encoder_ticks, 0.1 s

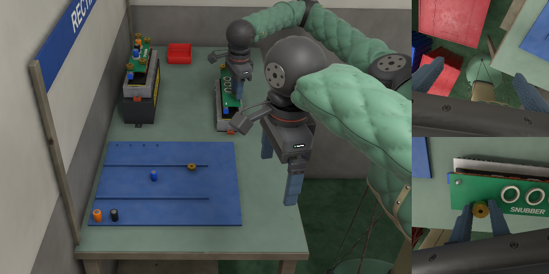R joints 68 88 -55 135 -82 100 -140, 488 -448 119, -1 0 -100, 13 -99 0, 26. L joints 134 50 -104 114 -57 97 -117, 607 208 368, 0 0 -100, 0 -100 0, 110. Torso joints 512. Base. Camera 853 729 876, -17 -77 -61, -98 21 2
2821,3051,1421,3584,1119,3183,454,26,3576,2617,859,3347,1404,3153,714,110,512,0,0,2048

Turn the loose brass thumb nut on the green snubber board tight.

2820,3051,1422,3584,1120,3181,444,0,3576,2617,859,3347,1404,3153,714,110,512,0,0,2048
